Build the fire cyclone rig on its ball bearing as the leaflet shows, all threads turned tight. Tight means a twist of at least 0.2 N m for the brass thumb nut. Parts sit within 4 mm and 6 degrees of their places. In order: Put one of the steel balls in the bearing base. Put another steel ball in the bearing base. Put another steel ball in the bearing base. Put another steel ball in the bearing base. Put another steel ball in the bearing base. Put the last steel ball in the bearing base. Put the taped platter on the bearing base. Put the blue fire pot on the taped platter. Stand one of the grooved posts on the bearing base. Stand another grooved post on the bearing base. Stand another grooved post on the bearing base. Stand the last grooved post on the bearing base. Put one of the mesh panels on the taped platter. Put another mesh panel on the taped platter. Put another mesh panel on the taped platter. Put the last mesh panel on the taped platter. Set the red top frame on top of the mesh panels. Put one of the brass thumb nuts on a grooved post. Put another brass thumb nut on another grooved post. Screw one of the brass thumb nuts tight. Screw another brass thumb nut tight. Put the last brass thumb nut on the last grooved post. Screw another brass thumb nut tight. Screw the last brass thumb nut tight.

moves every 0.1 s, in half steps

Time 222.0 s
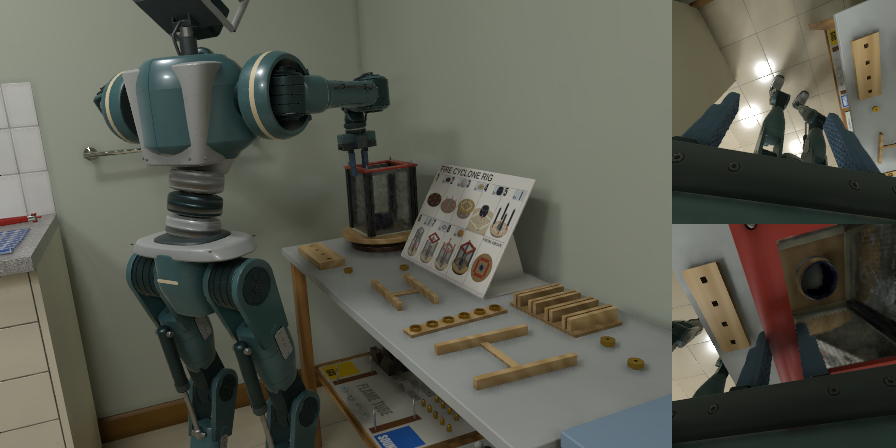C512 R516557691504600502593496535027e524494615 L409515684500600500597500477091e338486680

hold
hold
hold
R500500500500500500515
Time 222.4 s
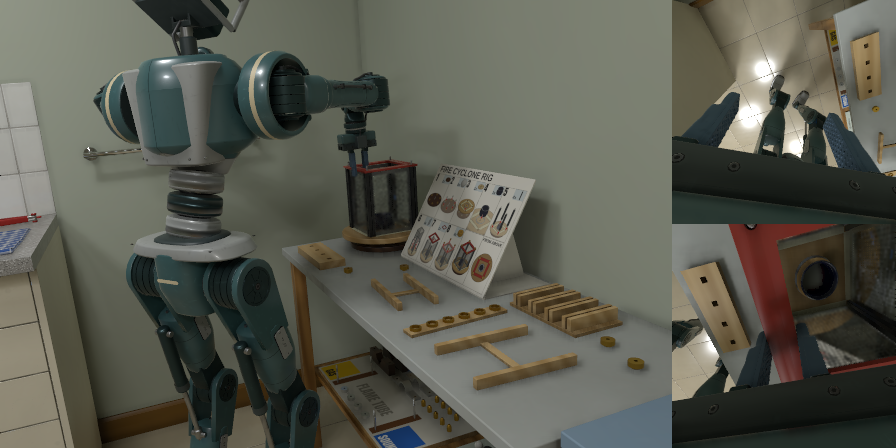C512 R516557691504600502593496535027e524494615 L409515684500600500597500477091e338486680

hold
hold
hold
R500496500
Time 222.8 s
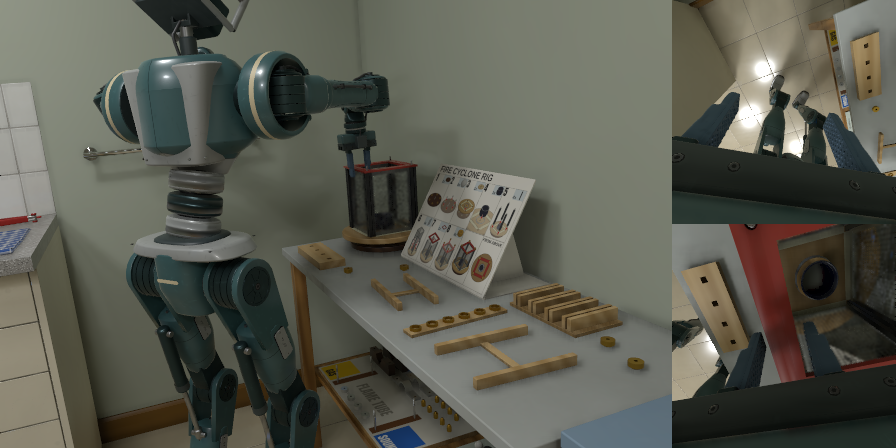C512 R516557691504600502593496535042e524494615 L409515684500600500597500477091e338486680

R500480500
R500458500
R500434500
R500416500
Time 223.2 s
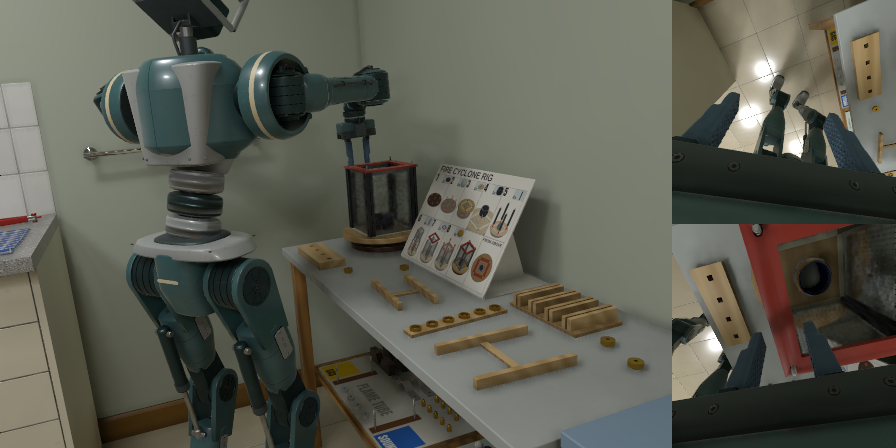C512 R516546691504600502593495535042e525490615 L409515684500600500597500477091e338486680

R500406500
R500406500
R500408500e487450506
R498414501e485448500
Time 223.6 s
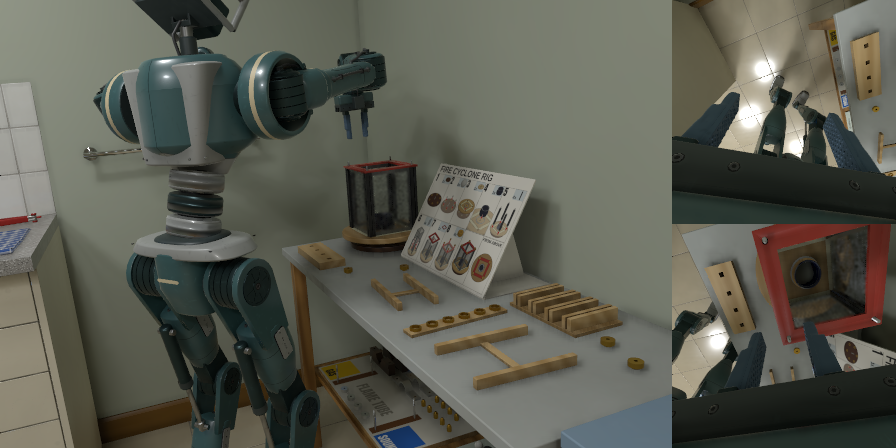C512 R516525691504600502593496535042e523481615 L409515684500600500597500477091e338486680

R499432498e488462501
R499454498
R500476500
hold
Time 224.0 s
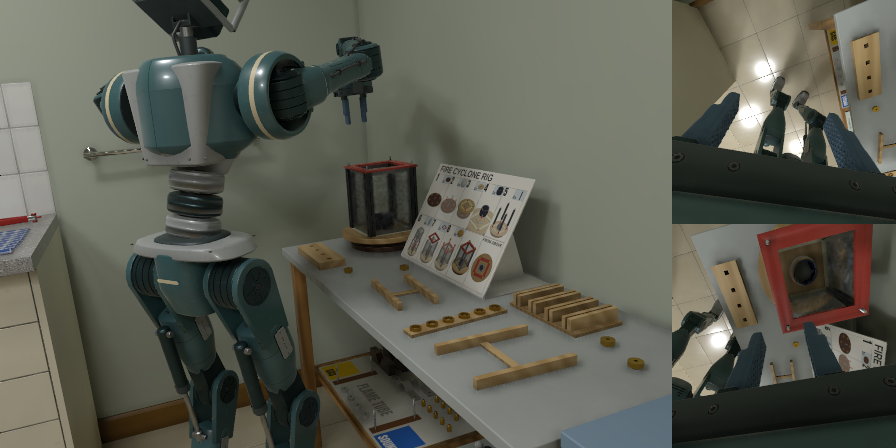C512 R516517691504600502593496535042e521475616 L408515684500600500597500477091e338486680

hold
hold
B498498501
B493492504
B487484508
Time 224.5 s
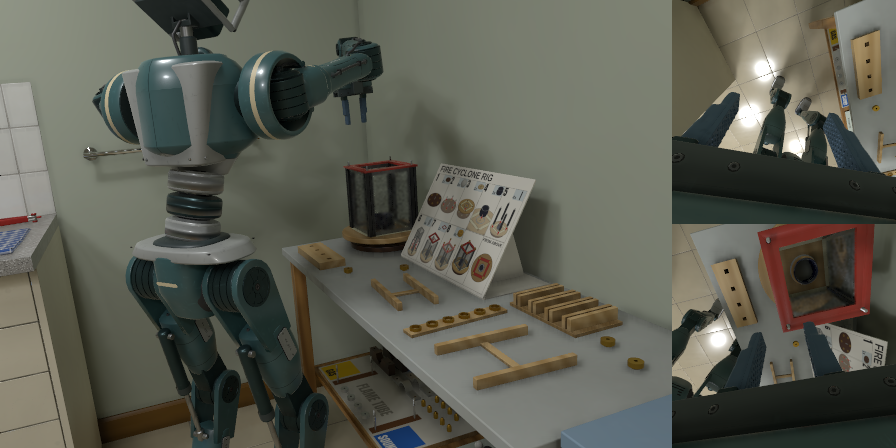C512 R516517689504600502593496536042e521475614 L408515682500600500598500478091e338486678

B480477512
B476472515
B474469517
B474469517
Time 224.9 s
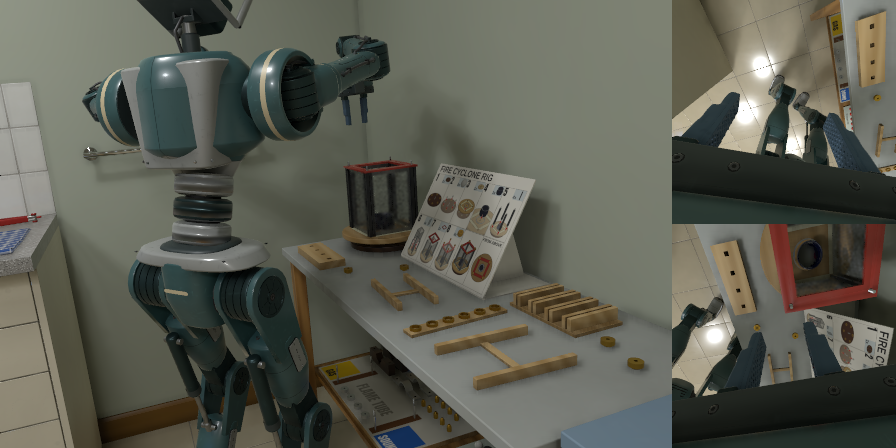C512 R516517678504600502591496540042e525475605 L409515665500600500598500482091e338486661

B475471515
B480477512
B486484509
B493492505
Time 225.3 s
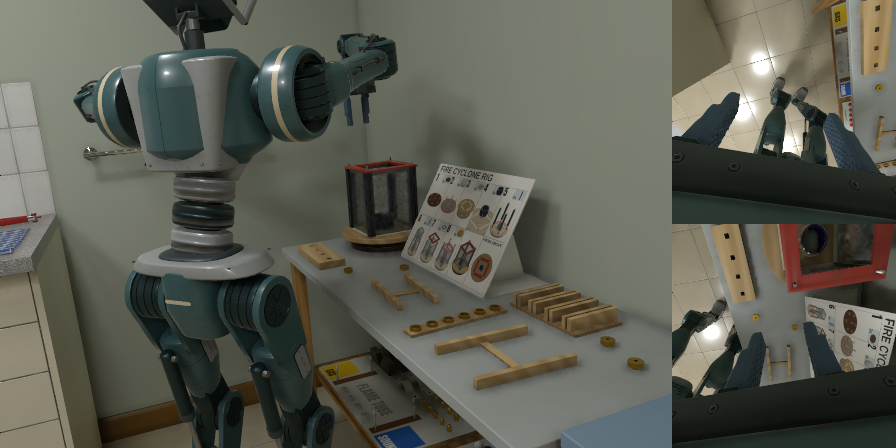C512 R517517669504600503590496543042e528475595 L410515653500600500599500486091e339486644

hold
hold
hold
hold
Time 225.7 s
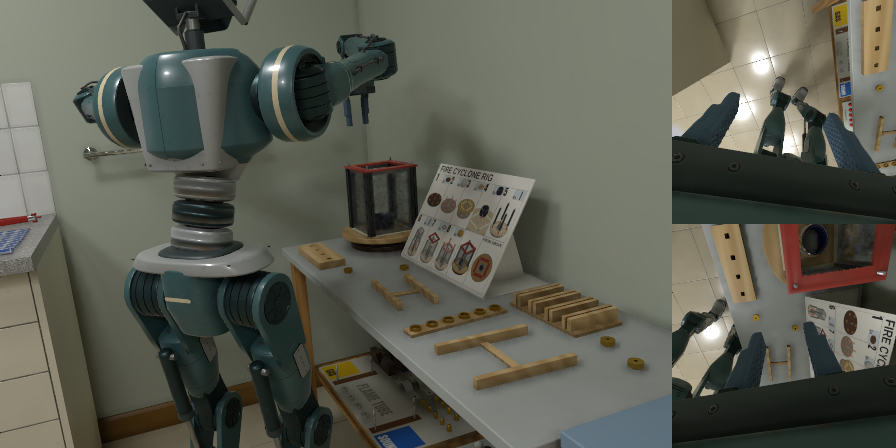C512 R516517670504600502590496543042e528475595 L410515654500600500599500486091e339486643

hold
hold
hold
R500504500 L500504500
R500518500e500518500 L500518500e500518500
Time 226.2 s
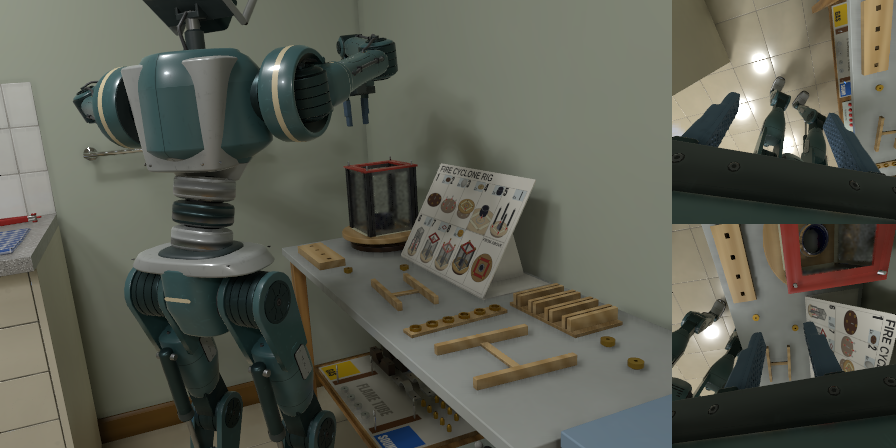C512 R516517670504600503590496543042e528475595 L410515653500600500599500486091e339486643

R500534500e500534500 L500534500e500536500
R500548500e502544499 L500546500e499544498
R500550500e502546499 L500550500e498544499
R500550500e502548499 L500550500e498546499
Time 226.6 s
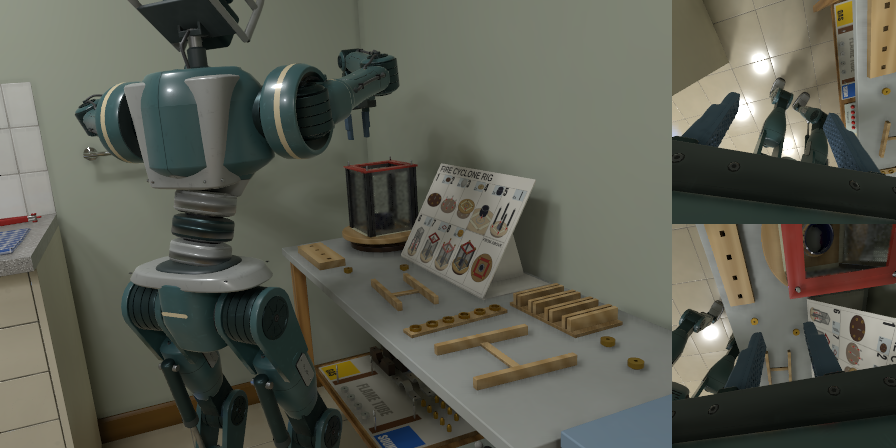C512 R516528670504600502590496543042e529484595 L410526653500600500599500486091e339495643

R500542500e500542500 L501542502e500542500
R500540500e500542500 L501540502e500540500
R500540500e500542500 L500540500e500540500
R500532500e498536501 L500532500e502538501
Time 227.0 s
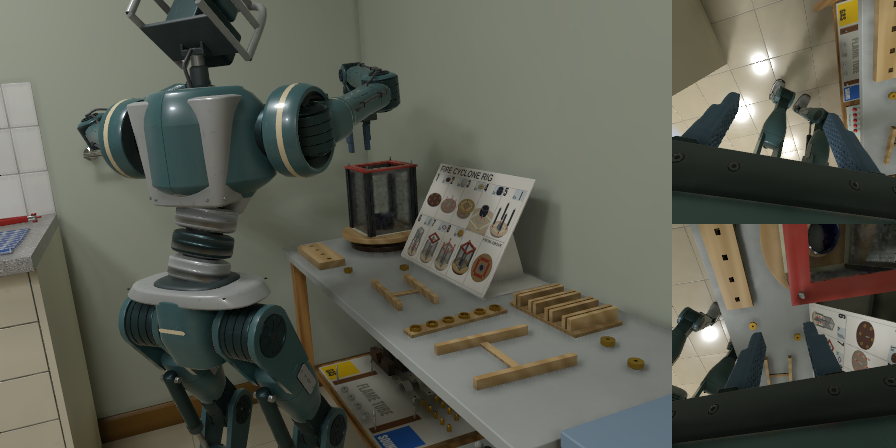C512 R516537670504600502590496543042e529493595 L410535653500600500599500486091e339504643

R500518500e496522501 L500516500e502526501
R500504500
hold
hold
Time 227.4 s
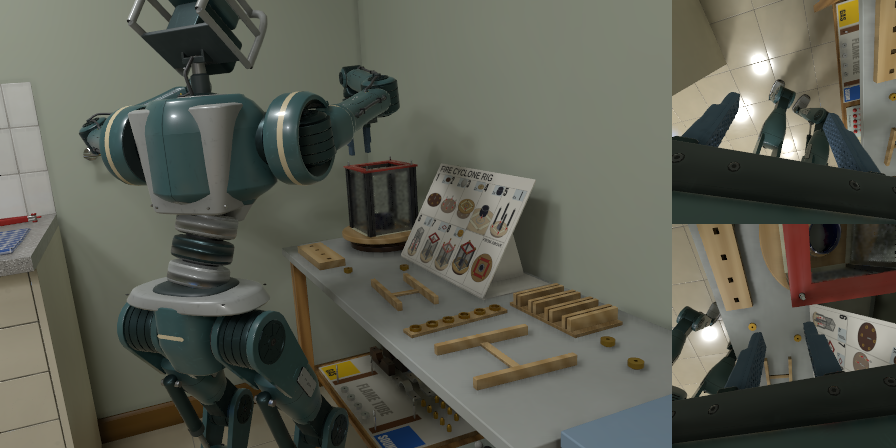C512 R516538670504600502590496543042e528496595 L410536653500600500599500486091e340508643

hold
R513510478500508500500
R526518451502516499500
R540526427502524499500
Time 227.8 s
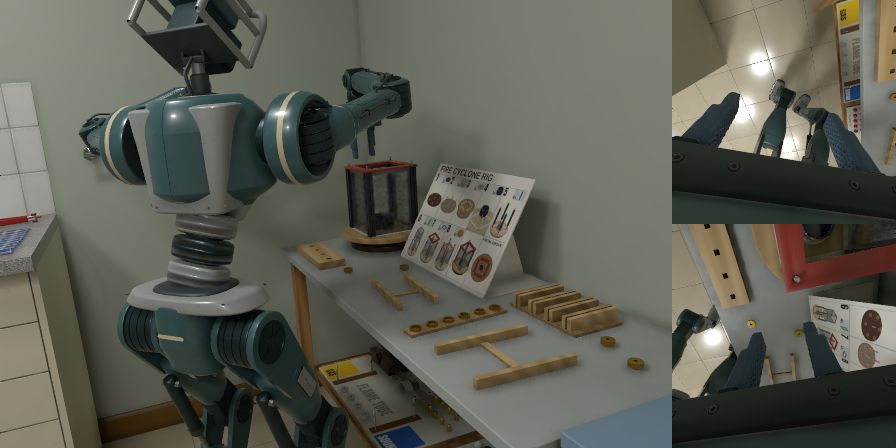C512 R520541663504600503593495536042e535497591 L410536653500600500599500486091e340508643

R546532412502530499500
R549536407502532499500
R549536407502532499500e570514408
R550536405501532498500
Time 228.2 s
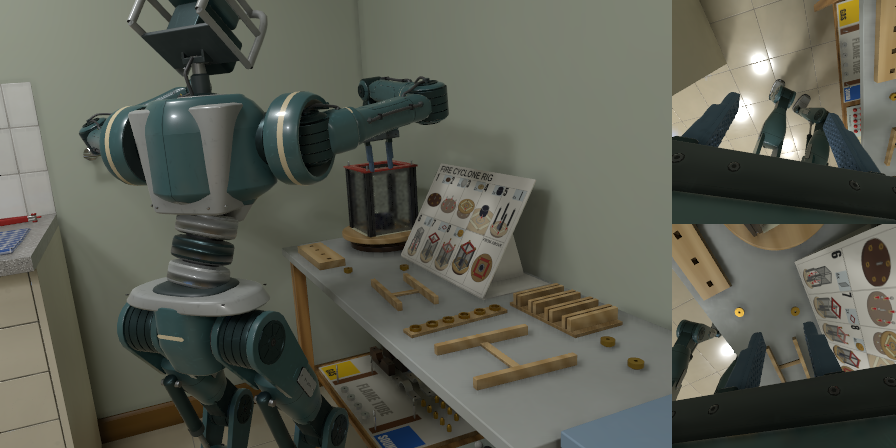C512 R531548643506600504599493513042e552501572 L410536653500600500599500486091e340508643

R548534406501532498500
R550536405502532499500
R550536405502532499500
R549534407502532499500
